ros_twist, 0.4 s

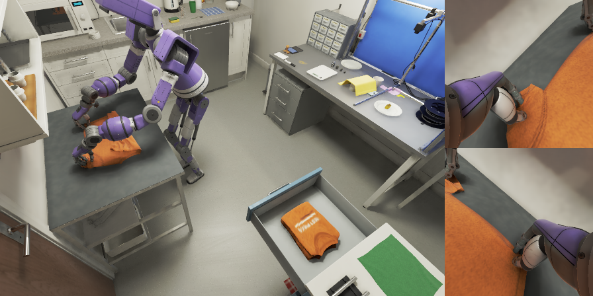R 578 -135 16, 4 0 -100, 100 2 4, 7, tips 14 33 124, 21 55 126, 4 55 125, -13 55 122. L 647 150 17, 3 -2 -100, -89 46 -4, 15, tips 14 -28 125, 21 -57 126, 4 -58 126, -12 -58 122. Base. Camera 535 1196 973, -41 -52 -75, -79 61 0

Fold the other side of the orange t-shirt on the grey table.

right_twist: {linear: {x: -0.008, y: -0.001, z: 0.002}, angular: {x: 0.00, y: 0.00, z: 0.00}}
right_gripper: {position: 0.000}
right_thumb: {thumb_x: 0.000, thumb_y: 0.015, thumb_z: 0.000}
right_index: {index_x: 0.000, index_y: -0.013, index_z: -0.002}
right_middle: {middle_x: 0.000, middle_y: -0.015, middle_z: -0.001}
right_ring: {ring_x: 0.000, ring_y: -0.016, ring_z: 0.000}
left_twist: {linear: {x: -0.011, y: 0.008, z: 0.000}, angular: {x: 0.00, y: 0.00, z: 0.00}}
left_gripper: {position: 0.000}
left_thumb: {thumb_x: 0.000, thumb_y: -0.015, thumb_z: -0.001}
left_index: {index_x: 0.000, index_y: 0.020, index_z: -0.003}
left_middle: {middle_x: 0.000, middle_y: 0.019, middle_z: -0.001}
left_ring: {ring_x: 0.000, ring_y: 0.018, ring_z: -0.001}
cmd_vel: {linear: {x: 0.000, y: 0.000}, angular: {z: 0.000}}
